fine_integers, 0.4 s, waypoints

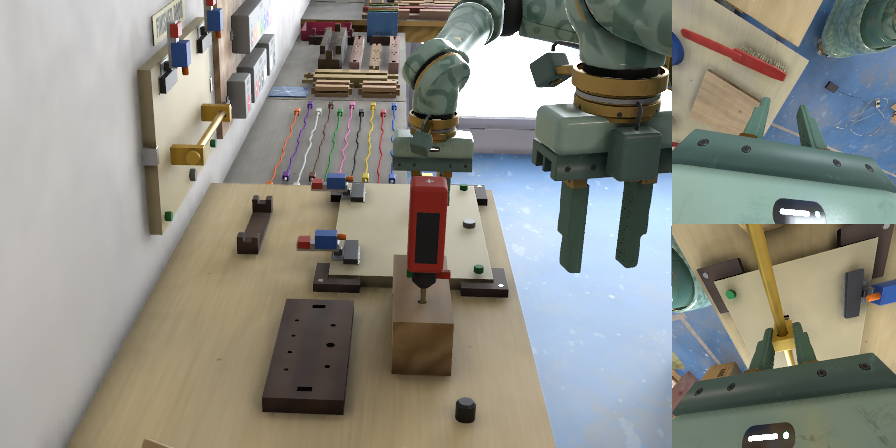R 452 -239 82, 0 0 -100, 99 -17 0, 25. L 439 340 279, 0 0 -100, -100 -9 0, 38. Base. Camera 732 1015 593, -11 -92 -38, -99 11 0
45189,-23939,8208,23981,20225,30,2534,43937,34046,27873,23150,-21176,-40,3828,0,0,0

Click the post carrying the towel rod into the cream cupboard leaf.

45297,-23929,5732,24155,20077,-60,1747,43986,33972,27873,23079,-21321,-21,3829,-16,4,-4
